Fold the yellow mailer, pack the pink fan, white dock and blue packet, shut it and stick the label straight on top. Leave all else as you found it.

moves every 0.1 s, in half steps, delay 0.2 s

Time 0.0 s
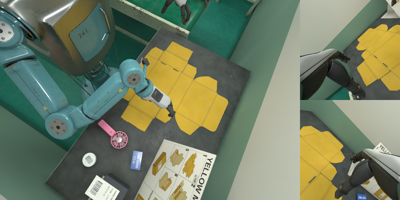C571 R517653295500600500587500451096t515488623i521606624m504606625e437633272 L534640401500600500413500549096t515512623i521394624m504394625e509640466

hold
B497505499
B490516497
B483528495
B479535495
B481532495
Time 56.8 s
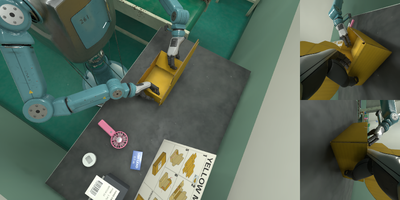C571 R513688315559571461560494579006t517542624i521562624m504564625e406644287 L542682362538588471546509588037t515479624i521426626m504427625e512647462

hold
hold
L501510502503500501500t500500501i500501500m500505500
L499518503504500500500
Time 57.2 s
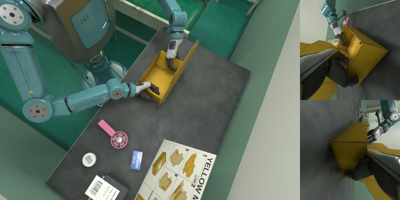C571 R513688315559571461560494579006t517542624i521562624m504564625e406644287 L543683362539588473546507589037t515479624i521427626m504427625e512647461

L499522503505500497500m500505500
L500520504504500495500t501493498i500505499m500501499
L502518508504500495500t501491498i500506499m500501499
L504514507503500496500t500492498m500502499
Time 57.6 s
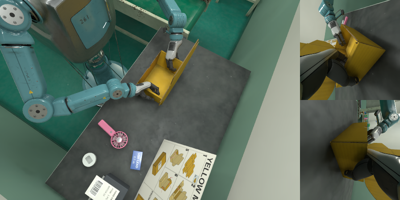C571 R513688315559571461560494579005t517542624i521562624m504564625e406644287 L542686363540588475546504589035t515479625i521428626m504431625e512648461

L505508504t500495499i500504499
L504504503t500496499i500505499m500502500
L504504503t501496499i500505499m500503500
Lt501495499i500505499
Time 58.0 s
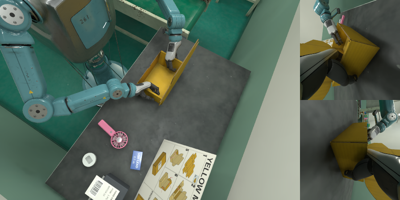C571 R513688315559571461560494579005t517542624i521562624m504564625e406644287 L543688364542588476546502589024t515471623i521432625m504433624e511648462

L504502503496500502500t501494499i500506499m500504499
L505502504492498502500t501493499i499507499
L504502507488498504500t501492499i499508499m500505499
L503502505485500506500t501492498i499509497m500506498
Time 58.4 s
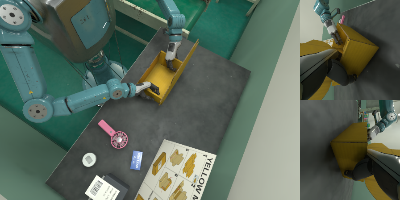C571 R513688315559571461560494579006t517542624i521562624m504564625e406644287 L543688364542587475546504589021t516469623i521433625m504434625e511649463

L505502504484500508500t501490498i500511497m500508498
L505502504482500509500t502489497i500511497
Rt499512496m501495498 L504502503481500508500t502489497m500508497
L504502503483500507500t502488497i499511497m500509497
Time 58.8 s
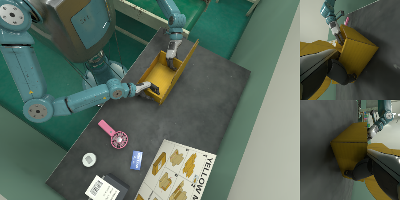C571 R513688315559571461560493580006t517542624i521562624m504564625e406644287 L543688365537586466545515588017t515467623i521435625m504435625e509650467

L503500501488500504500t503487497
Rt500513495i500494498m500494498 Lt503486496i500510497m500509497
Lt503485495i500510497m500510496
Lt503484495i500510497
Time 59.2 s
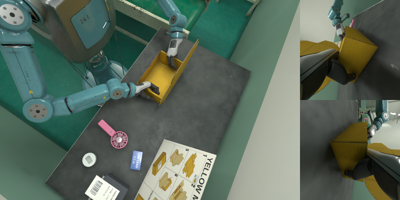C571 R513688315559571461560494579006t517542624i521562624m505564625e406644287 L544688365534584457544526586011t514465623i520440624m504437625e507651468

L499500498t503483494i499509497m501509496
L499500498496500502500t503482494i499508497m501509496
L499498498490500503500t503481493i499509497m501509496
L497498499488498504500t504480492i500510496m500510496
